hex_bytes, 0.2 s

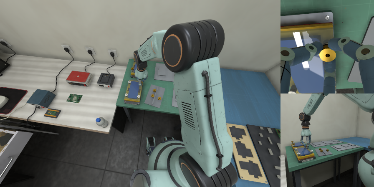R 7 616 450, 0 100 0, 73 0 -68, 17, tips 0 -16 146, 16 1 146, -13 13 146. Base. Camera 1503, 0 87 49, 100 0 0

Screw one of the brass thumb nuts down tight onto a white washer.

800800800800800800E027FA76B83A8D87FC84E7718C0855800800800
